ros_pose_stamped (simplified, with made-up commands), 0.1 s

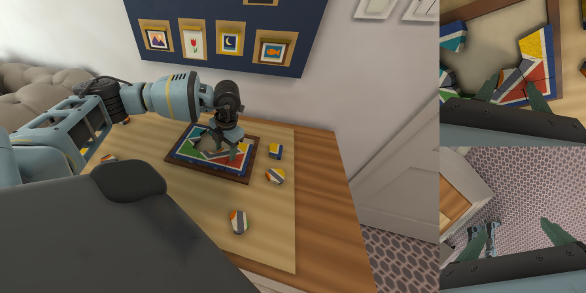R 376 -446 333, 0 0 -100, 0 -100 0, 110. L 502 312 46, 1 0 -100, -8 -100 0, 60. Base. Head 43 46. Camera 197 55 477, 51 48 -71, 68 -73 0
right_pose: {position: {x: 0.3761, y: -0.4460, z: 0.3329}, orientation: {x: 1.000, y: 0.000, z: 0.001, w: 0.000}}
right_gripper: {position: 0.1100}
left_pose: {position: {x: 0.5016, y: 0.3119, z: 0.0460}, orientation: {x: 0.999, y: -0.042, z: 0.004, w: 0.001}}
left_gripper: {position: 0.0600}
base: {forward: 0.0000, left: 0.0000, turn_left: 0.000}
head: {pan: 0.749, tilt: 0.796}

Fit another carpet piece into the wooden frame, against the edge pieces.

left_pose: {position: {x: 0.5021, y: 0.3123, z: 0.0588}, orientation: {x: 0.999, y: -0.044, z: 0.004, w: 0.001}}
left_gripper: {position: 0.0701}
base: {forward: -0.0001, left: 0.0002, turn_left: 0.000}
